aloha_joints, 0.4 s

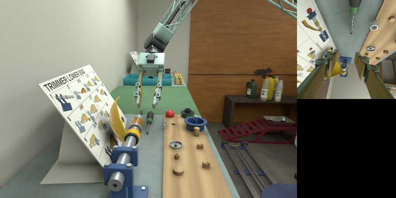R joints 5 53 91 64 60 42, 905 190 128, 6 77 -63, -100 6 -1, 51. Torso joints 147. Base. Camera 833 904 347, 9 -96 -28, -100 -9 -1
[0.084, 0.920, 1.588, 1.114, 1.045, 0.736, 0.29, 0.147, 0.000, 0.000, 0.000]

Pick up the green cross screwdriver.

[0.154, 0.930, 1.518, 0.858, 1.031, 0.830, 0.33, 0.147, 0.000, 0.000, 0.000]
